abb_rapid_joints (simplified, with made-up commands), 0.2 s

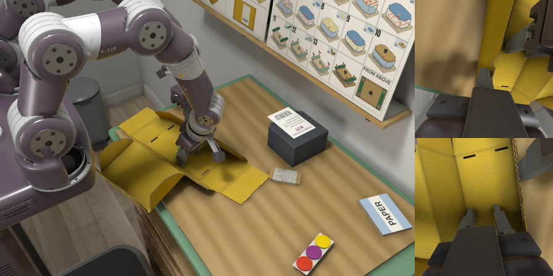R joints 2 25 57 80 44 36 -148, 382 -110 31, -12 41 -91, 96 28 0, 45. L joints -28 43 22 80 6 38 -51, 440 -28 67, -7 -3 -100, -96 -28 8, 0. Torso joints 759. Base. Camera 43 -857 814, 35 66 -67, 85 -52 -6
T_ROB_R: MoveAbsJ [2.2,24.5,56.7,79.7,43.8,35.7,-148.0], v10, fine, tool0;
T_ROB_R: g_MoveTo 44.7;
T_ROB_L: MoveAbsJ [-27.8,43.3,22.1,80.0,6.0,37.7,-50.5], v10, fine, tool0;
T_ROB_L: g_MoveTo 0.0;
Set_torso [758.9];
Set_base [0.0,0.0,0.0];

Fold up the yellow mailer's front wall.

T_ROB_R: MoveAbsJ [2.1,25.0,57.1,79.3,44.4,35.3,-148.6], v20, fine, tool0;
T_ROB_R: g_MoveTo 44.4;
T_ROB_L: MoveAbsJ [-28.3,44.1,22.9,80.3,6.8,36.7,-50.6], v100, fine, tool0;
Set_torso [757.1];
Set_base [-0.1,0.0,0.0];
